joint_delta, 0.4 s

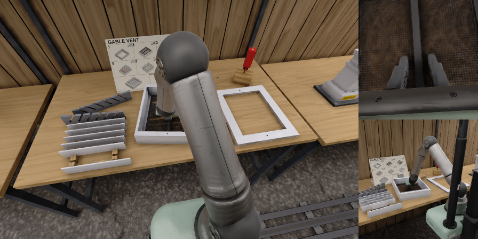R joints -19 37 -5 120 51 -17 -27, 594 92 29, 60 -11 -79, -18 -98 0, 30. Torso joints 511. Base. Camera 7 137 696, 62 -10 -78, -17 -99 0

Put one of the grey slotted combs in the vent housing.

R413470402506496560518500 T499
